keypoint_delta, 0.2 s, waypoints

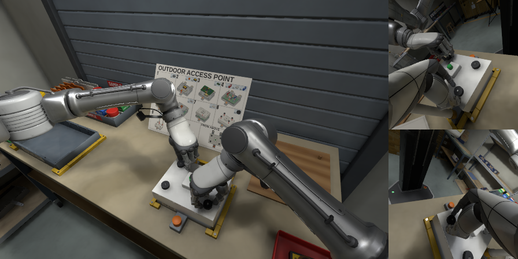R 11 485 266, 0 100 1, -98 0 -19, 14, tips 15 29 134, 16 73 135, 7 47 80, -11 44 72. L -62 484 411, 0 100 0, -57 0 82, 16, tips 15 -28 134, 17 -73 136, 7 -47 80, -11 -43 71. Base. Camera 573, -4 64 77, 100 6 0

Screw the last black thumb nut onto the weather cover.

R498500499505499501496499500t500499500i500499500m500500499r500500500 L491500498497500491505500511t500498500i500500500m500500500r500500500 B500500500
